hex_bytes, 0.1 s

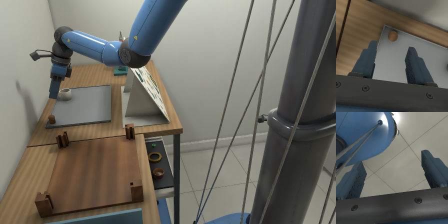R 446 697 896, -4 100 9, 31 -8 95, 94. L -454 426 925, -36 92 -14, -35 0 94, 49. Base. Camera 1420, -1 49 87, 100 2 0

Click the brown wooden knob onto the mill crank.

8008008008008008000007F98038B77B08438B47A9800800800
